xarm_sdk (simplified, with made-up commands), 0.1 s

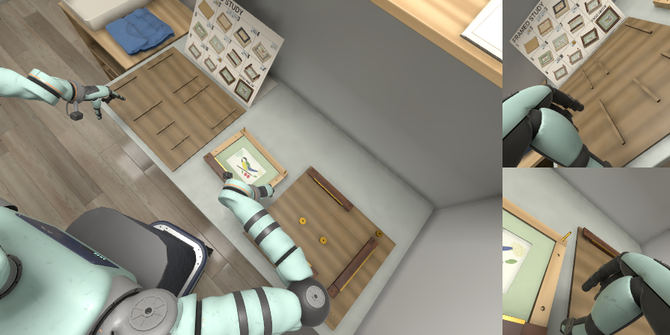R 451 -294 90, 0 -1 -100, 74 -67 1, 26, tips 12 13 104, 12 66 106, 5 36 62. L 449 288 160, 0 0 -100, -98 18 0, 60, tips 13 10 103, 13 -89 104, 5 -36 62. Base. Camera 235 -299 871, 35 10 -93, 48 -87 8
right.set_servo_cartesian([450.8, -294.5, 90.4, 179.5, 0.7, 47.7])
right.set_gripper_position(274)
right.move_thumb(12.4, 12.5, 104.5)
right.move_index(12.2, 66.0, 105.7)
right.move_middle(5.5, 36.2, 61.9)
left.set_servo_cartesian([449.3, 287.5, 159.8, -179.9, -0.1, -100.1])
left.set_gripper_position(637)
left.move_thumb(12.9, 10.2, 103.4)
left.move_index(13.1, -89.4, 103.7)
left.move_middle(5.4, -36.3, 62.4)
base.move(0.0, 0.0, 0.0)

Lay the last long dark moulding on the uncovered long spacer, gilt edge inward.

right.set_servo_cartesian([445.9, -346.5, 91.0, 179.5, 0.7, 38.7])
right.set_gripper_position(269)
right.move_thumb(12.2, 12.5, 104.5)
right.move_index(12.3, 66.5, 105.7)
right.move_middle(5.5, 36.4, 61.6)
left.set_servo_cartesian([449.3, 287.8, 159.7, -179.9, 0.0, -100.1])
left.set_gripper_position(638)
left.move_thumb(13.6, 10.0, 103.6)
left.move_index(13.1, -89.3, 103.5)
left.move_middle(5.4, -36.3, 62.9)
